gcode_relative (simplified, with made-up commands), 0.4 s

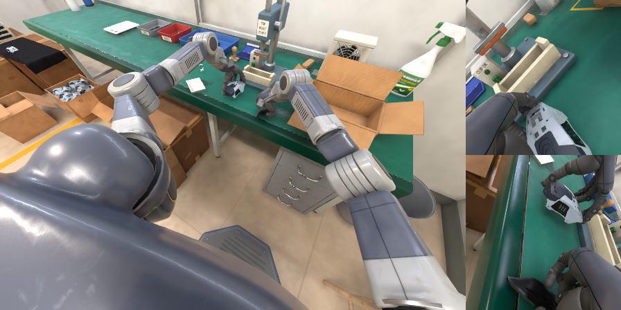R 620 209 8, 14 -10 -98, 44 90 -3, 14, tips 17 26 106, 17 68 108, 6 43 66, -10 41 59, -21 41 53. L 664 406 38, 0 0 -100, -96 27 0, 96, tips 15 8 123, 22 -116 119, 3 -109 124, -12 -65 121, -29 -73 110. Camera 94 41 480, 46 30 -83, 54 -84 0

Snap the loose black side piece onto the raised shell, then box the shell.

T1 G91 G1 X-0.3 Y0.6 Z3.8 A0.0 B0.0 C0.0 S0.2
T1 M100 (ring) 0.1 1.1 -0.9
T2 G91 G1 X0.0 Y0.0 Z0.0 A0.0 B0.0 C0.0 S90.4
